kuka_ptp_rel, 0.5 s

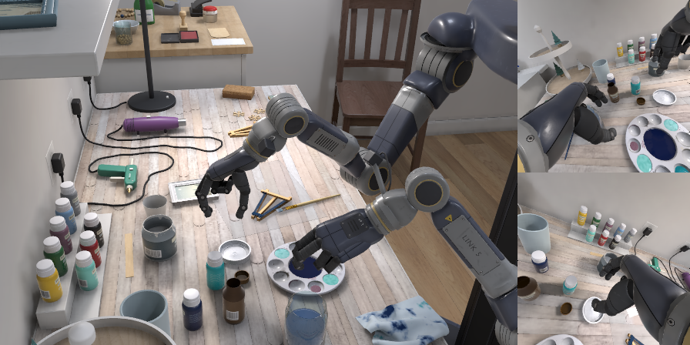R joints -24 49 2 78 -16 -89 37, 616 -13 142, 7 20 -98, 96 -27 2, 49, tips 15 15 124, 24 78 125, 6 79 125, -10 40 66, -22 39 60. L joints 58 31 -74 129 12 -86 57, 464 149 138, 27 -32 -91, -93 -32 -16, 55, tips 15 -12 124, 24 -81 125, 6 -82 125, -10 -40 66, -21 -39 60. Torso joints 498. Camera 693 847 768, -14 -84 -53, -99 16 2

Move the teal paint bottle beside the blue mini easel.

R: PTP_REL {A1 -5.00, A2 0.61, A3 0.82, A4 -8.89, A5 -4.66, A6 8.26, A7 17.82}
R: GRIP(43.6)
R: SET_thumb({thumb_x 0.1, thumb_y 2.3, thumb_z -0.1})
R: SET_index({index_x -0.1, index_y -0.4, index_z -0.1})
R: SET_middle({middle_x -0.3, middle_y -2.4, middle_z 0.1})
R: SET_ring({ring_x 0.2, ring_y 0.3, ring_z 0.5})
R: SET_little({little_x 0.9, little_y -0.2, little_z -0.7})
L: PTP_REL {A1 -9.19, A2 -12.97, A3 -4.49, A4 -4.86, A5 -25.76, A6 11.66, A7 22.19}
L: GRIP(51.5)
L: SET_thumb({thumb_x 0.0, thumb_y 1.6, thumb_z 0.0})
L: SET_index({index_x 0.0, index_y -1.3, index_z 0.0})
L: SET_middle({middle_x 0.0, middle_y -1.2, middle_z 0.0})
SET_torso({t1 0.8})
